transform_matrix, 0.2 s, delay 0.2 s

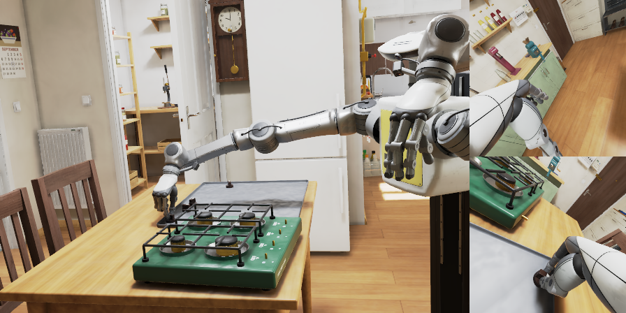R 811 -414 31, 0 0 -100, 66 75 0, 0, tips 17 38 134, 17 60 135, 7 47 75, -11 43 66. L 472 569 352, 0 -1 -100, -85 -53 0, 104, tips 9 10 133, 25 -112 135, 6 -113 135, -11 -113 131. Base. Camera 960 1299 539, -23 -96 -18, -97 25 -8
right matrix: -0.754 0.656 -0.002 0.811 0.656 0.754 0.002 -0.414 0.003 0.000 -1.000 0.031; gripper: 0.000; thumb: 0.017 0.038 0.134; index: 0.017 0.060 0.135; middle: 0.007 0.047 0.075; ring: -0.011 0.043 0.066
left matrix: 0.526 -0.850 -0.002 0.472 -0.850 -0.526 -0.005 0.569 0.003 0.005 -1.000 0.352; gripper: 0.104; thumb: 0.009 0.010 0.133; index: 0.025 -0.112 0.135; middle: 0.006 -0.113 0.135; ring: -0.011 -0.113 0.131
base: 0.000 0.000 0.000

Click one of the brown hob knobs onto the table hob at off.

right matrix: -0.754 0.656 -0.002 0.810 0.656 0.754 0.002 -0.414 0.003 0.000 -1.000 0.043; thumb: 0.019 0.065 0.122; index: 0.023 0.034 0.123; middle: 0.007 0.047 0.070; ring: -0.011 0.045 0.061
